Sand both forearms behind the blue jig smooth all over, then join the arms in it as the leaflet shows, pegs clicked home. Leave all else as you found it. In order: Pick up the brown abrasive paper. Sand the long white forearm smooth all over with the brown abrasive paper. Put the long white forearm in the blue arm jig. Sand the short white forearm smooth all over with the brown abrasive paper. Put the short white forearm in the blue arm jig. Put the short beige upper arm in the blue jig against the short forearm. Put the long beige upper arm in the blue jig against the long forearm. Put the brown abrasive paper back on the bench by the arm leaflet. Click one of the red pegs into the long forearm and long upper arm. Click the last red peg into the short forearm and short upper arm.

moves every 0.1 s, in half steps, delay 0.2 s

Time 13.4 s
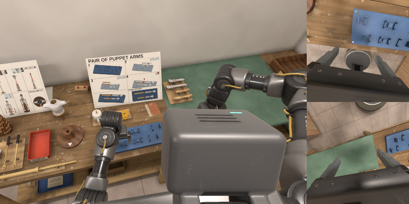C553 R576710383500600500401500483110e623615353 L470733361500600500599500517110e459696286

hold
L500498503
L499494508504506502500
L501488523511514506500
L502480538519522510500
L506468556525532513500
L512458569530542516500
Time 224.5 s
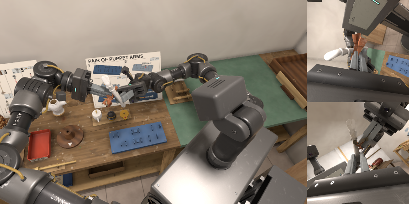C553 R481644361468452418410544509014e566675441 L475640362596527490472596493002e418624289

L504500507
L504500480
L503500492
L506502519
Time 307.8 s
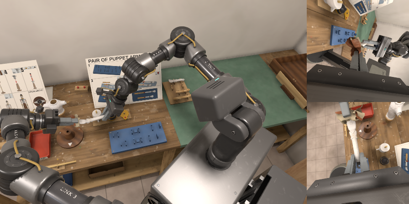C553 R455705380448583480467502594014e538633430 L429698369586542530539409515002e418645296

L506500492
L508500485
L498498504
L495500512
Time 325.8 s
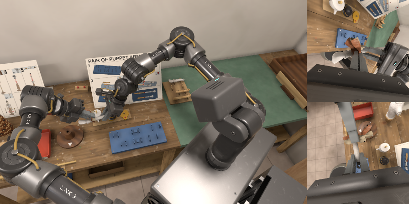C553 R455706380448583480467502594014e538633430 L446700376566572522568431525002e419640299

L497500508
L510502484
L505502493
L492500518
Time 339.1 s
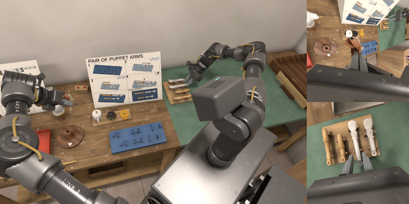C553 R569748479463592490475500597026e628652442 L423685383547581534588456484002e424623301

R515464505513500451500
R511474504509500468500
R507486502504500483500
R503494500
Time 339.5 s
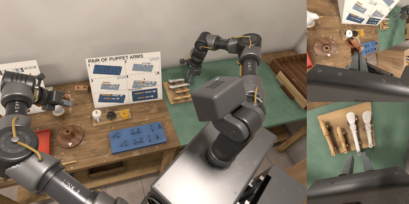C553 R572740480495600499474500597026e618646446 L422685383547581535588456484002e424623301

hold
hold
hold
R500524500
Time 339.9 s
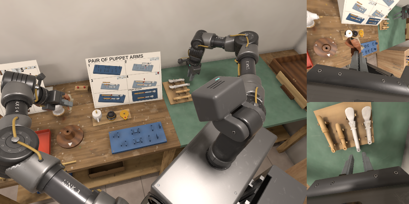C553 R572738480500600500474500596026e616645446 L422685383547581534588456484002e424623301

R501548502
R503566503
R501564504
R500550500
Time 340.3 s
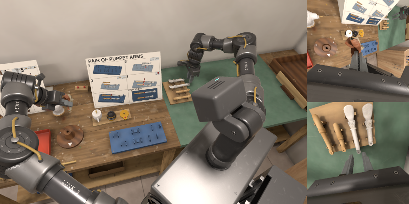C553 R572746480500600500474500596026e614649446 L422685383547581535588456484002e424623301

R500532500
R499514498
R502504499
hold
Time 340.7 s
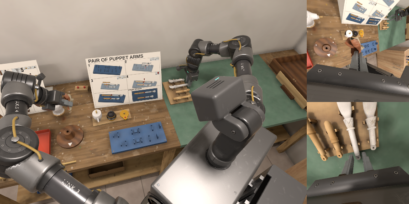C553 R572754481500600500474500596026e612652447 L422685383547581535588456484002e424623301

hold
hold
R500500500500500500474
hold
hold
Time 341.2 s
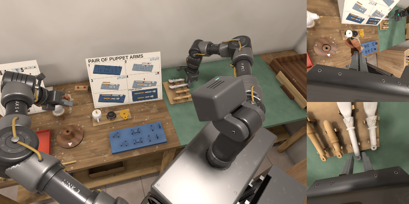C553 R572753481500600500474500596026e613652447 L422685383547581535588456484002e424623301

hold
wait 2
R499488498
R499472498
R500446500e513470497
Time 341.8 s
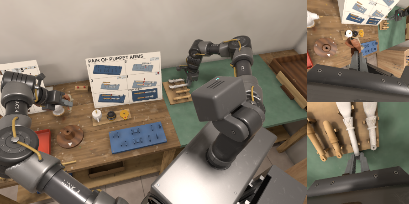C553 R572753481500600500474500597014e613652447 L422685383547581535588456484002e424623301

R502426496500502500500e520460496
R496416480500512500500
R490422455499526498500
R486448420499546498500
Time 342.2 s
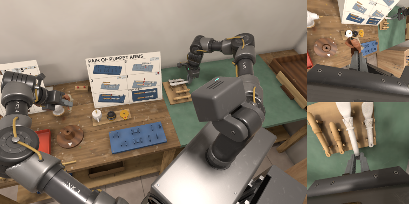C553 R572742480500600500474500597014e617645446 L422685383547581534588456484002e424622301

R478470389497564500500
R476484369498576501500
R476486367498578501500
R470486369499578498500e491490505
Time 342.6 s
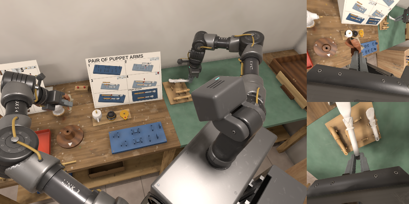C553 R569733464500600500508500600014e623644444 L422685383547581534588456484002e424623301

R464486374497578500500e460474509
R452488388497578500500e439470516
R443492401497578500500e417476517
R429492413497580500500
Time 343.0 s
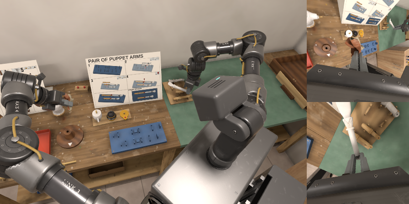C553 R563730439500600501557499582014e618641445 L423685383547581534588456484002e424623301

R422494422497580500500
R418494428498578501500
R417494429500578500500
R415494431500578500500e371484493
